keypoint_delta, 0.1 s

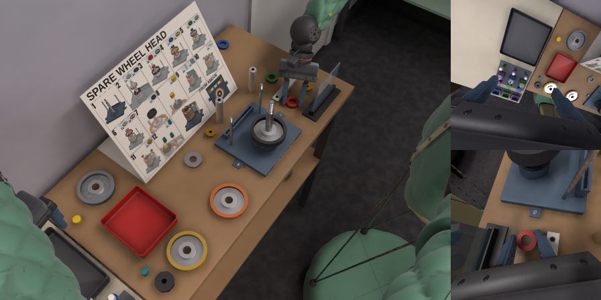R 192 1027 826, -12 83 -54, -98 0 22, 39. L -331 717 251, 0 100 0, 47 0 88, 110. Camera 1903, -1 84 54, 100 1 0

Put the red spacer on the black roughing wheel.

R500497500490500502509500498
